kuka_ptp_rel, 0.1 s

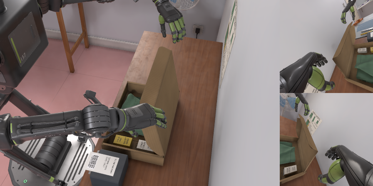R joints 107 52 -105 77 126 -42 -33, 622 -234 314, 21 21 -96, 67 68 29, 66, tips 15 6 125, 21 87 125, 4 87 125, -13 88 122, -28 89 109. L joints 72 48 -48 81 90 -65 -21, 611 230 315, 20 -20 -96, -68 68 -29, 66, tips 15 -6 124, 21 -87 125, 3 -87 125, -12 -88 122, -28 -90 109. Torso joints 410. Base. Camera 734 -757 1041, -17 66 -73, 97 25 0

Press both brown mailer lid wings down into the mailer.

R: PTP_REL {A1 -0.18, A2 -0.19, A3 0.03, A4 -0.16, A5 0.00, A6 0.12, A7 -0.04}
R: GRIP(64.6)
L: PTP_REL {A1 0.12, A2 -0.32, A3 -0.07, A4 -0.36, A5 -0.12, A6 0.01, A7 -0.07}
L: GRIP(65.2)
